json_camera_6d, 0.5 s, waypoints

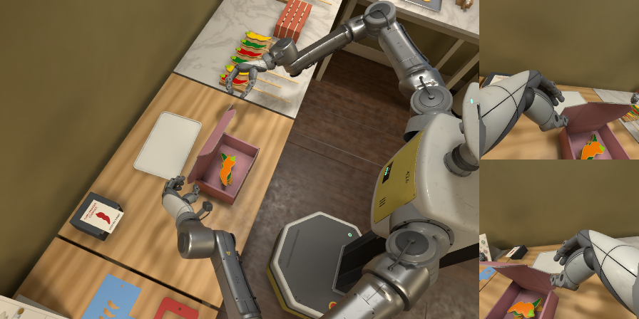R -10 -245 1193, -37 92 10, -92 -38 9, 30, tips 15 27 135, 25 74 135, 7 74 135, -11 74 131. L -158 76 997, 24 -38 89, 93 37 -9, 30, tips 15 -27 134, 25 -74 136, 6 -73 135, -11 -75 131. Base. Camera 1145, 11 -48 -87
{"right": {"position": [-0.010, -0.245, 1.193], "rotation": [-0.125, 0.059, -0.990, -0.922, -0.376, 0.094], "gripper": 0.030, "thumb": [0.015, 0.027, 0.135], "index": [0.025, 0.074, 0.135], "middle": [0.007, 0.074, 0.135], "ring": [-0.011, 0.074, 0.131]}, "left": {"position": [-0.158, 0.076, 0.997], "rotation": [0.296, -0.849, -0.438, 0.926, 0.368, -0.088], "gripper": 0.030, "thumb": [0.015, -0.027, 0.134], "index": [0.025, -0.074, 0.136], "middle": [0.006, -0.073, 0.135], "ring": [-0.011, -0.075, 0.131]}, "base": [0.000, 0.000, 0.000]}

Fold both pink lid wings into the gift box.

{"right": {"position": [-0.026, -0.212, 1.198], "rotation": [-0.126, 0.060, -0.990, -0.921, -0.378, 0.094], "gripper": 0.030, "thumb": [0.014, 0.027, 0.135], "index": [0.025, 0.073, 0.135], "middle": [0.006, 0.074, 0.135], "ring": [-0.011, 0.073, 0.131]}, "left": {"position": [-0.171, 0.058, 1.020], "rotation": [0.295, -0.849, -0.438, 0.926, 0.368, -0.089], "gripper": 0.030, "thumb": [0.014, -0.027, 0.134], "index": [0.025, -0.073, 0.135], "middle": [0.006, -0.073, 0.135], "ring": [-0.011, -0.074, 0.131]}, "base": [0.000, 0.000, 0.000]}
